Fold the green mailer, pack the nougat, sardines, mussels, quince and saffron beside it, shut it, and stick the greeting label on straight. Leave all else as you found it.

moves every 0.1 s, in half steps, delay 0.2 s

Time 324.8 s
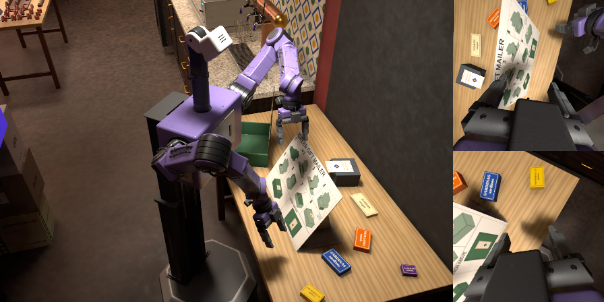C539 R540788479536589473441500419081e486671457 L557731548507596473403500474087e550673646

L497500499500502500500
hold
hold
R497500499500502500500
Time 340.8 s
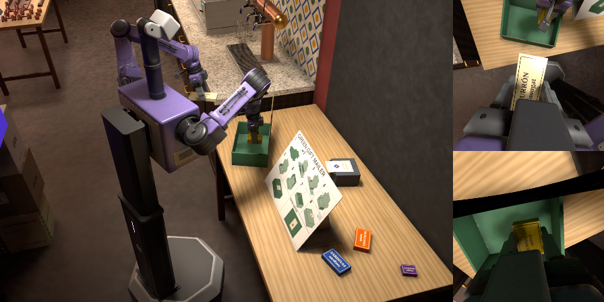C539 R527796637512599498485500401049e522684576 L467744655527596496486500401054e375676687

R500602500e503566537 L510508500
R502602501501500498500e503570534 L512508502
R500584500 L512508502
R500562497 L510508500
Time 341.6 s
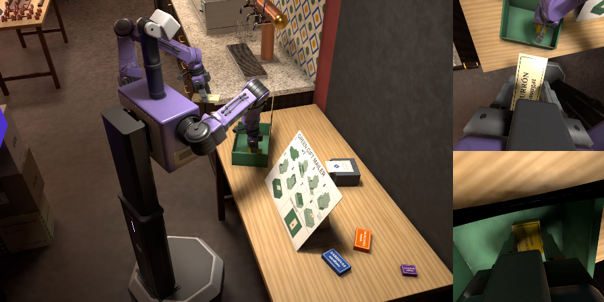C539 R527819637512599498485500401049e522699584 L470747655527596496485500401054e379675687

L510508500
R500498500 L510508500
R498490499 L510506500
R498474499 L510506500
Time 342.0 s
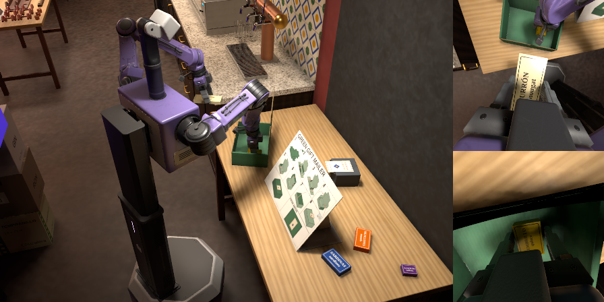C539 R527820637512599498485500401064e522700584 L472748655527596496486500401054e382674688

R500438500 L510508500
R500402497e504430464 L510508500
R502380486501498498500e504412449 L509508502
R500376469501496498500e504408436 L510506500
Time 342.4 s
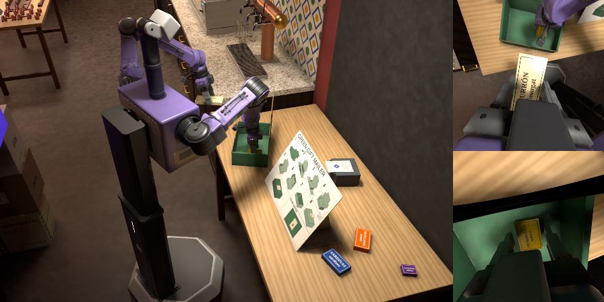C539 R527813637512599498485500401064e521697583 L474750656527596496486500401054e384674688

R499384445501494496500e497404425 L510508500
R499394426502492494503e495406412 L510508500
R500406409502490494500 L510508500
R501412402504488493500 L510506500
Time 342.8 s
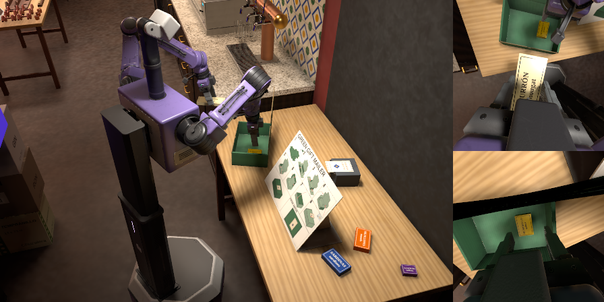C539 R527792631514599500488502401066e522681573 L476752656527596496485500401054e387674688

R501416399504488493500 L510508500
R502416398502488491500e478438373 L510508500
R501416399501488493500e476450363 L510508500
R499416398501488493504e472464352 L512506502
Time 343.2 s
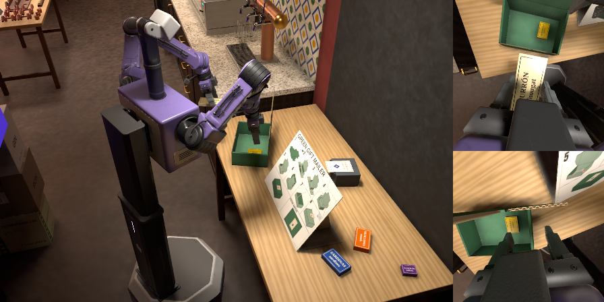C539 R528776614519598504495506400067e519665554 L478753656527596496485500401054e389674688

R500418396502488491500e467480343 L512506502
R501420399504490493500e482516324 L510508500
R504432410502492494500e516572318 L508508499
R510444422503494497500e552640325 L508506499
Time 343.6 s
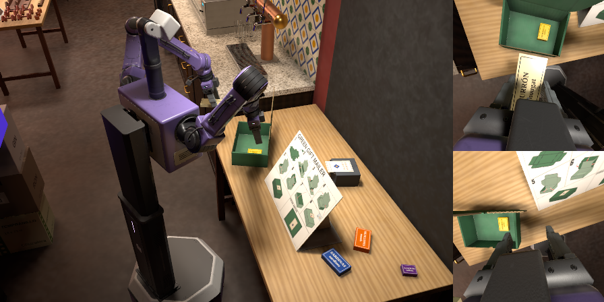C539 R528761596523597508503508400071e514658528 L480755657527596496485500401054e391674688

R518454429e564690348 L510504500
R537458427501500498503e551724373 L509506502
R552462421503506500500e524734405 L509506502
R549472434 L506506502
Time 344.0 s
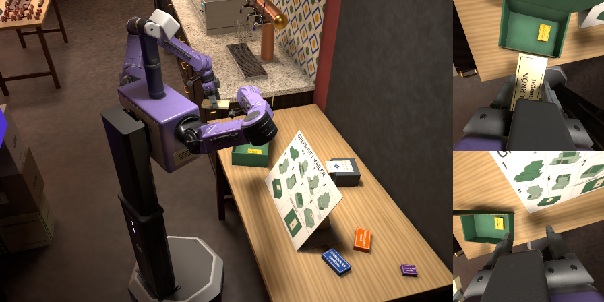C539 R530751582525596512507510401071e520678496 L482756656527596496485500401054e393674688

R529486459500506500500
hold
hold
hold
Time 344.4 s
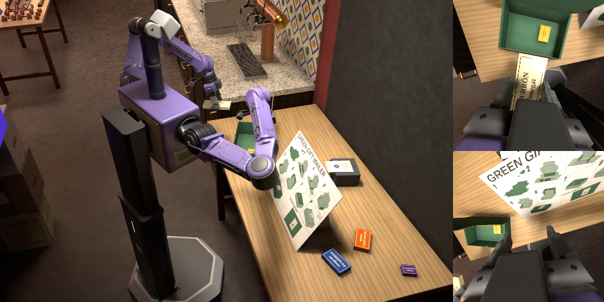C539 R537746572525596513504513401074e523712483 L483757657527596496486500401054e395674688

hold
hold
hold
hold
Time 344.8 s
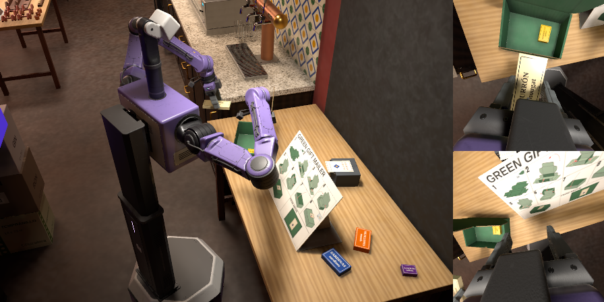C539 R537746572525596512503512401074e523712483 L483757657527596496486500401054e395674688

L498498499
R498498499
hold
hold
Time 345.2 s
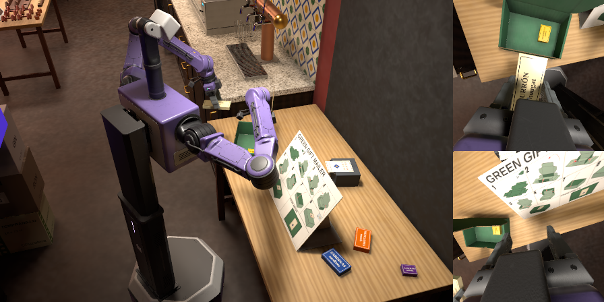C539 R537746572525596512503512401074e523712483 L483757657527596496486500401054e395674688

hold
hold
R505498497502500501500
R533492473505506504500e489558491 L502502501
R564488444506512508500e475590480 L507504501
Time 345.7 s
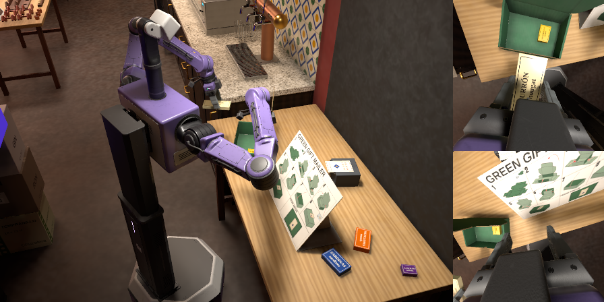C539 R537746572525596512503512401074e523712483 L483757657527596496486500401054e395674688

R591486422508518509500e465586476 L510508500
R600486414507520511500e465556476 L513508500
R600486414505520509500e468526476 L512508502
R599484416506520508503 L510508503
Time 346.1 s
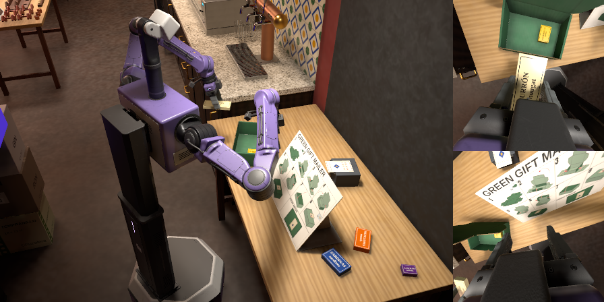C539 R546744564522596515497515401074e519725481 L483758657527596496485500401054e396674688

R597482417506520508500 L509508502
R599482416508520509500 L510508500
R602484415508520509500 L510508500
R602484415508520509500 L512508502
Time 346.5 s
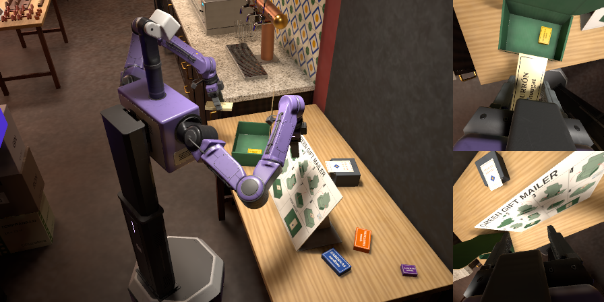C539 R563742550518597517484520403077e515729478 L485759657527596496485500401054e399674688

R600484417506520508500 L510508500
R599482418506520508503 L510508500
R599482418506520508500 L509508502
R600480417506520508500 L510508503
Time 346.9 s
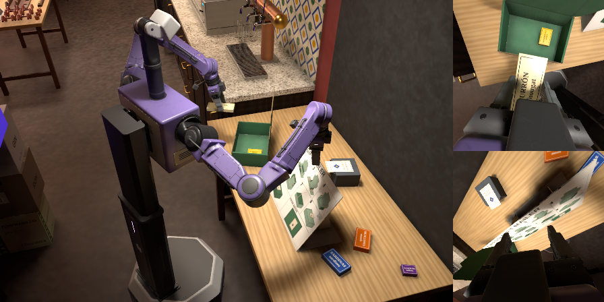C539 R581739535513597520472523407077e516726478 L488761657527596496486500401054e401675688

R600482417506520508500 L510506503
R599482418506520508500 L512506502e510508503
R595484420506520508500 L510506500
R591486422506518505503 L508508499
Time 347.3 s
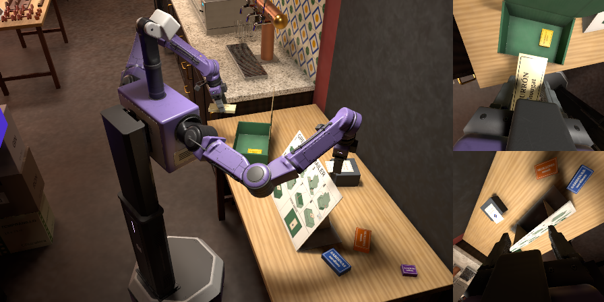C539 R598736520509597523459525412080e521717481 L489763658527596496486500401054e403675688

R572492432505516504500 L507506501
R550502446502514501500 L506504502
R531512456499514502500 L504502501
R523516460497512500500 L503502500
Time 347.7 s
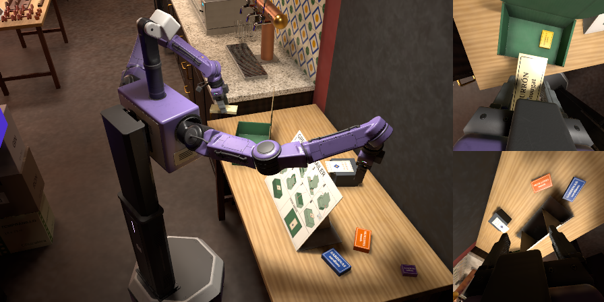C539 R614734507506596527449526418083e529702492 L491764658527596496485500401054e405676688

R519520458497512503500 L503502500
R513532456496512502500 L504504501
R501558449492516504500 L506506502
R487584440491518505500 L506506502
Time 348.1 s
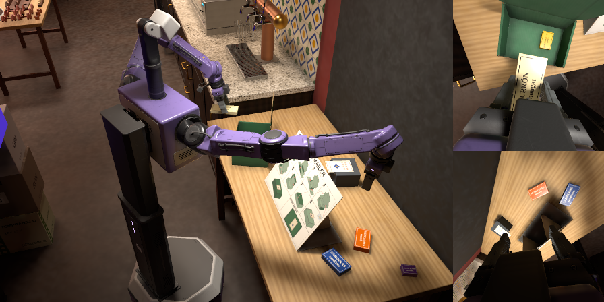C539 R618737499506596526442525422083e534700502 L492765658527596496486500401054e406676688

R471602432488520505500 L504502498
R463608432488520505503
R462610437488520505500
R462610440488520505500
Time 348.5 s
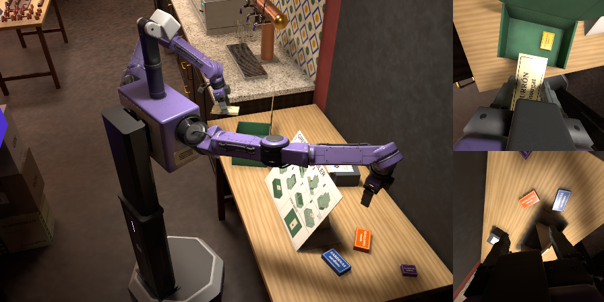C539 R617750489506598520434519428083e532704497 L493766658527596496486500401054e407677688

R462610440486520507500
R460610438485520506500
R460610436485522506500
R460610436488522505504
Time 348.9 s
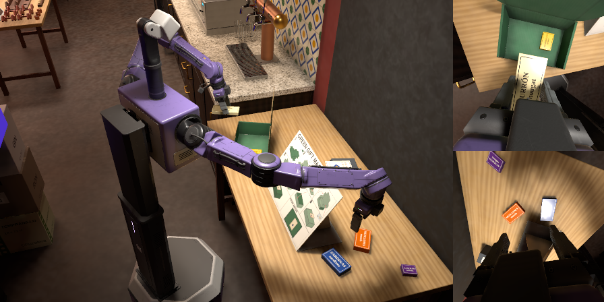C539 R610769478504599512425511435086e525713486 L493766658527596496485500401054e408677688

R460608436488520505500
R466594443488518505500
R478558464
hold
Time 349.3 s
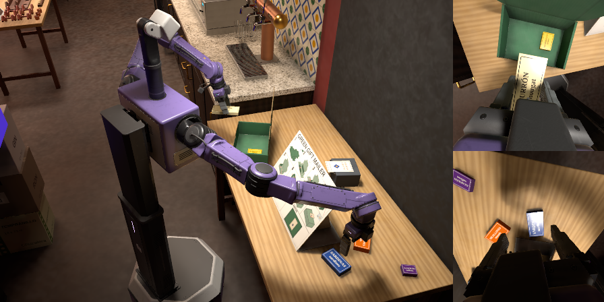C539 R603789466501600504416503445090e522719482 L493766658527596496486500401054e408677688

hold
hold
hold
hold
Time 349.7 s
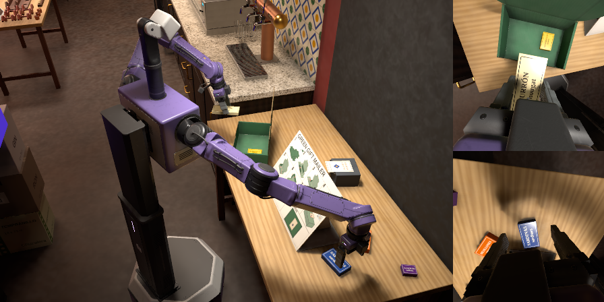C539 R600797462500600500414500449090e522719482 L493766658527596496486500401054e408677688

hold
L532528506
L565556510
L591578513e599552494
L599582515e597560490
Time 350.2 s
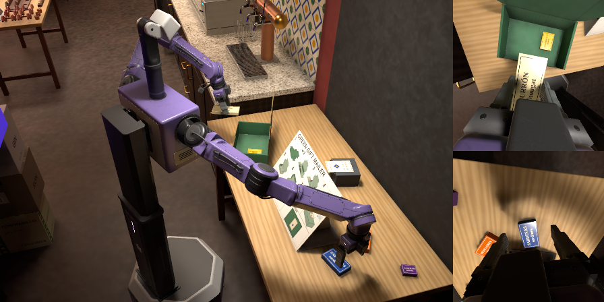C539 R600797462500600500414500449090e522719482 L494767658527596496486500401054e409677688

L599582515e592568486
L598582514e589576480
L596580512
L589578512
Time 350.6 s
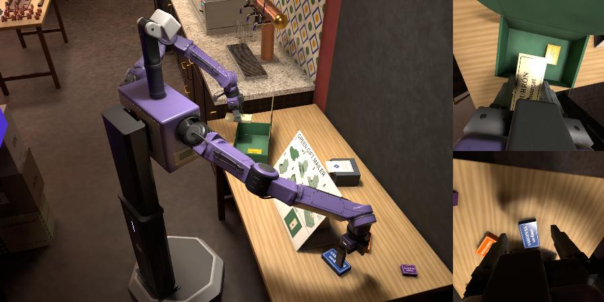C539 R601797462500600500414500449090e522719482 L511781661526596496485500401054e426687686

L563554508
hold
L507504501
L497498500
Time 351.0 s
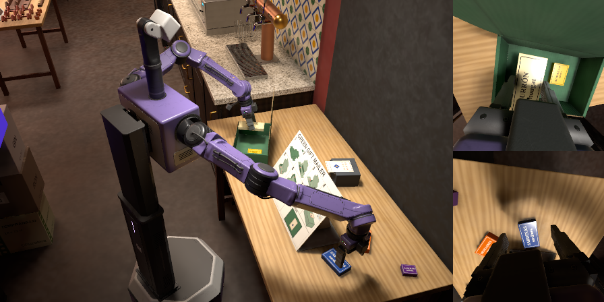C539 R601797462500600500414500449090e522719482 L526795663526596496485499401054e440701682

hold
L500506500
L500536500
L497570497e518542494
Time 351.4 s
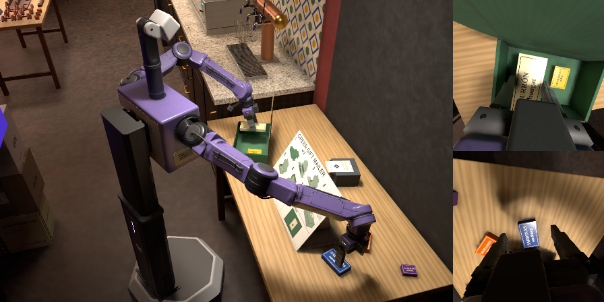C539 R600797462500600500414500449090e522719482 L527795663527596496485500401054e441702681

L497596497e519560493
L498600499e519564490
L499584502e517554488
L499562502e510540491
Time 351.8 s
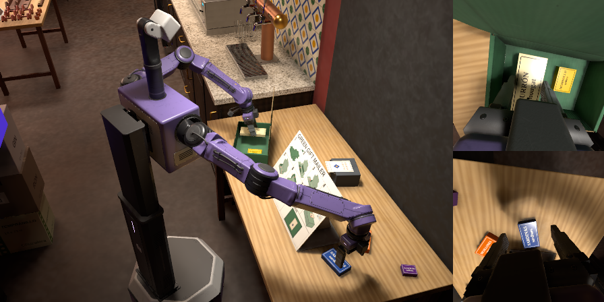C539 R600797462500600500414500449090e522719482 L527805663527596496485500401054e443707680

L498536499
L498520499
hold
L500502500500500500515
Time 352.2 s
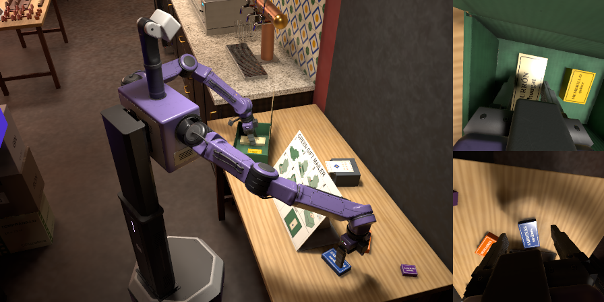C539 R601797462500600500414500449090e522719483 L527818663527596496485500401054e445716679

L500500500
hold
hold
L499498502
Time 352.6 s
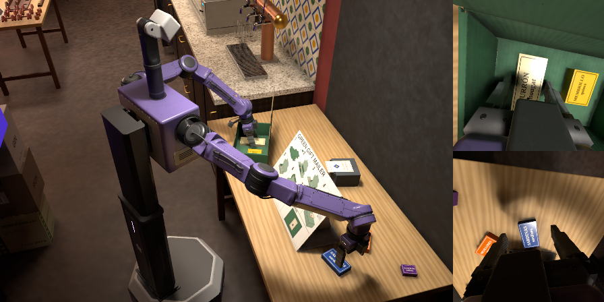C539 R600797462500600500414500449090e522719482 L527819663527596496486500401069e446717678

L499490502
L499476502
L500442500
L498408499e480438515
L493386499500496500500e473424517
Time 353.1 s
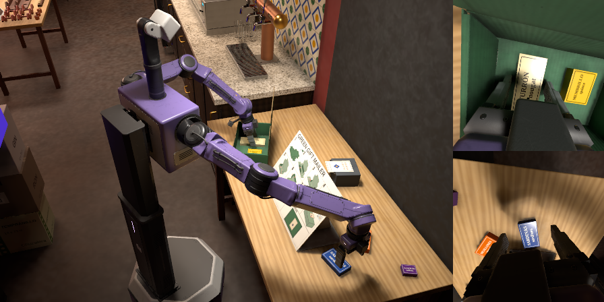C539 R600797462500600500414500449090e522719482 L527817663527596496485500401069e445715679

L481382497500492500503e462416518
L461388496500486500500e454408514
L445394494501478498500e447402511
L428402492501472498500e439398504
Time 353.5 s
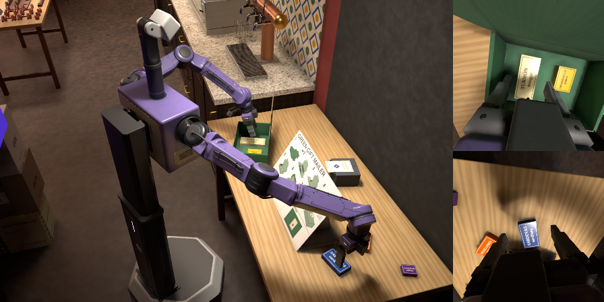C539 R600797462500600500414500449090e522719483 L526800663528596497488500401072e441703681

L421408492501468498505
L415410492498466499500
L415412492498466499500
L417412491500466500500
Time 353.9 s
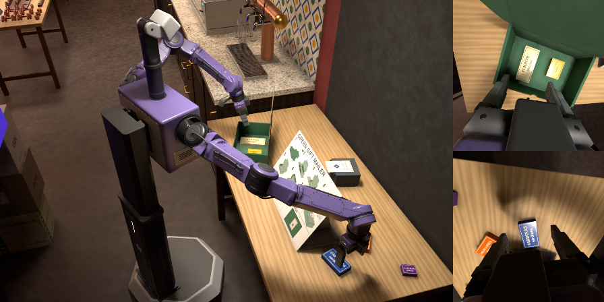C539 R600797462500600500414500449090e522719483 L515782661530595502503501400077e431685682

L415412492500466500505e416424479
L415412492500466500500e410434477
L415412492501466498500e403442476
L415412492501466498500
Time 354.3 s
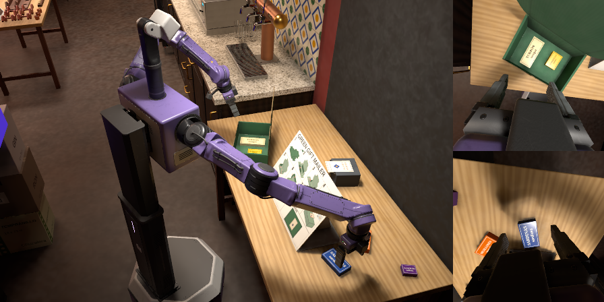C539 R600797462500600500414500449090e522719483 L500766660530595508523501403082e417669679

L414412491501466498505
L415412489500466500500e394480487
L415412489500466500503e396508510
L415412492500466500500e400528526
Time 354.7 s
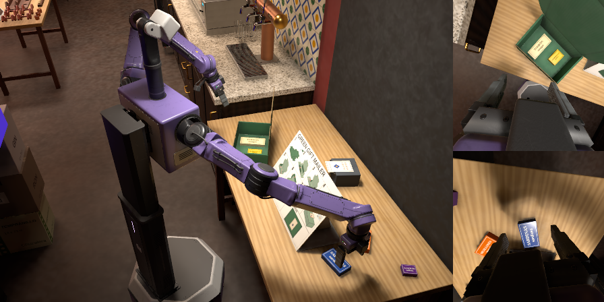C539 R600797462500600500414500449090e522719482 L486750659530594515543500410087e399659674

L419418495500468500500e413534524
L443444497500478500500e443524515
Le475512508
hold
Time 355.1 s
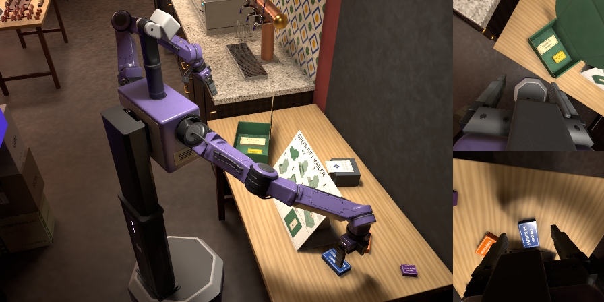C539 R600797462500600500414500449090e522719483 L471735657528594521560500420090e380662677

L503500500
hold
hold
hold
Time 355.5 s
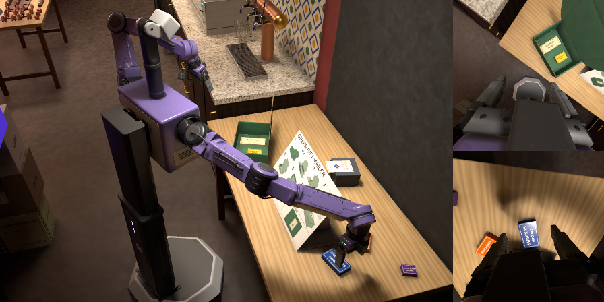C539 R600797462500600500414500449090e522719483 L467731656526594522564500423090e377664677

L496498502
hold
hold
hold
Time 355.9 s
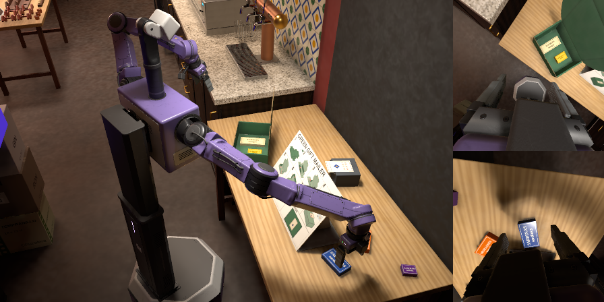C539 R600797462500600500414500449090e522719483 L467731656526594522564500423090e377664677

hold
R497532516
R496564530
R493590533
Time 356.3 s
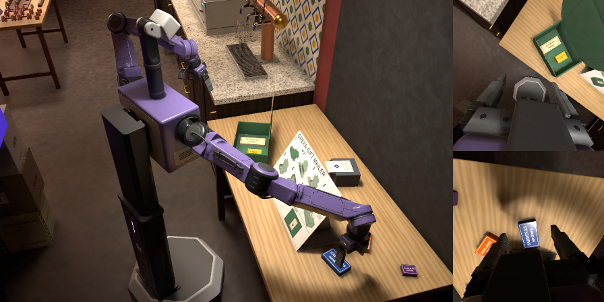C539 R600797462500600500414500449090e522719483 L467731657526594522564500423090e377664678

R495592525
R497584513
R501568506
R502546501
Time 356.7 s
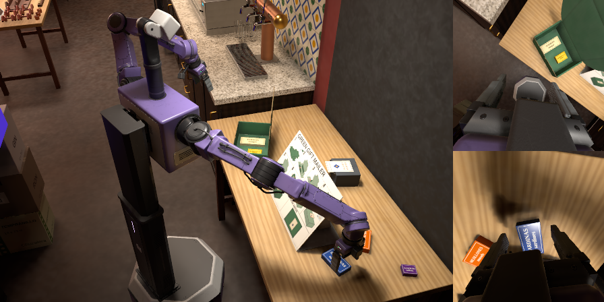C539 R599812467500600500414500449090e527718488 L467731657526594522564500423090e377664677

R500528500
R500514500
hold
hold
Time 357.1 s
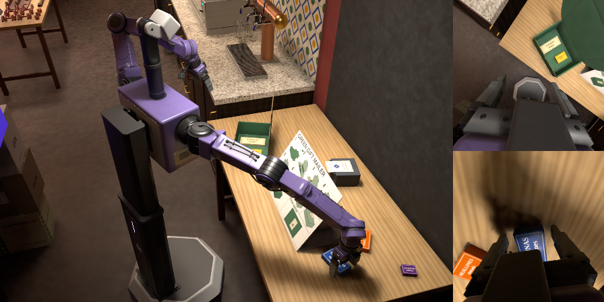C539 R599820468500600500414500449090e532723495 L467731657526594522564500423090e377664677

R500500500500500500460
R500500500500500500460
R500500500500500500472
hold
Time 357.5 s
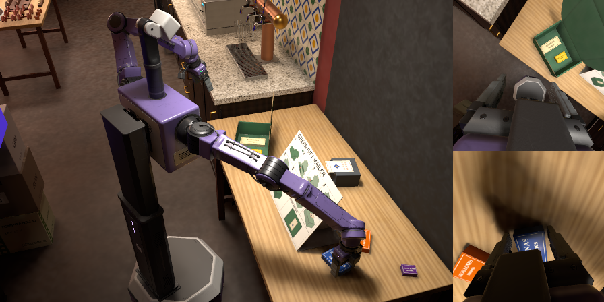C539 R599821468500600500414500449060e532724495 L467731657526594522564500423090e377664677

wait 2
R500498500
R500486500
R500478500
R497478500
hold
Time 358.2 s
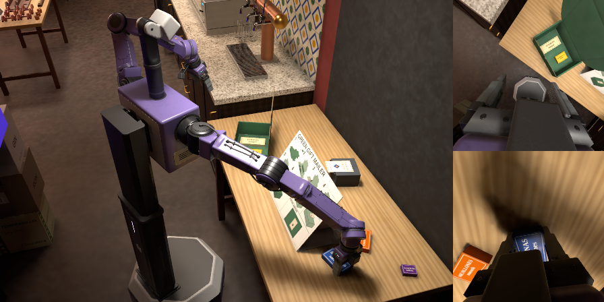C539 R600820468500600500414500449057e532724495 L467731657526594522564500423090e377664677

hold
R500498500
hold
R498492499
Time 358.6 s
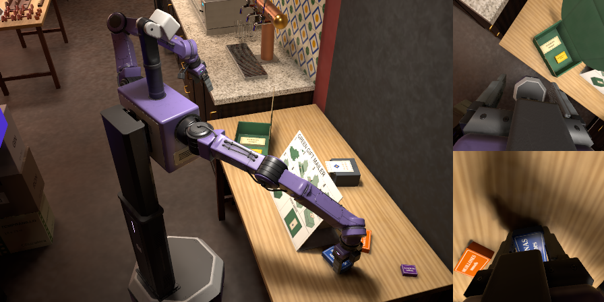C539 R599818468500600500414500449057e531721493 L467731657526594522564500423090e377664677

R482462487505498504500e468486458
R463432479509494508500e436492421
R444420482517488514500
R431426492522482521500
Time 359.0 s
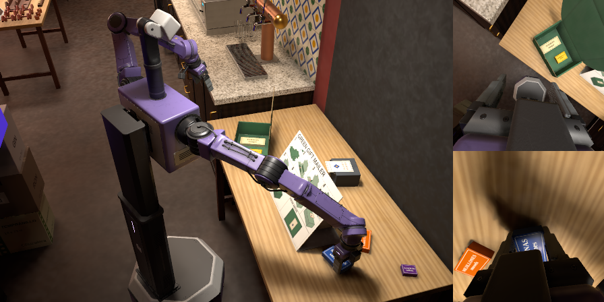C539 R599816467499600500414499449057e530720491 L467731657526594522564500423090e377664677

R425440503528478526500
R424448510528476529500
R422452519530474530500
R420452524530474530500
